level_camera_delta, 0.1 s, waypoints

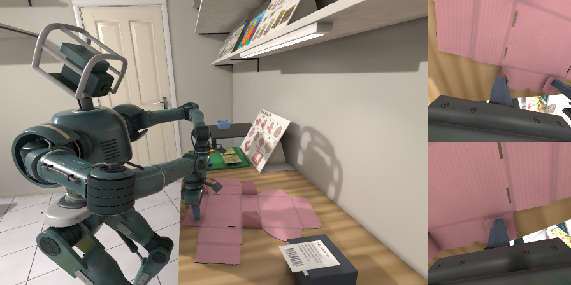R -83 480 651, 1 100 4, -12 4 -99, 0. L -64 436 833, -2 99 -10, -10 -11 -99, 0. Base. Camera 500, -1 30 95, 100 5 0

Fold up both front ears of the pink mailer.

R499504502502500500501 L497518475487500501501 B500500500
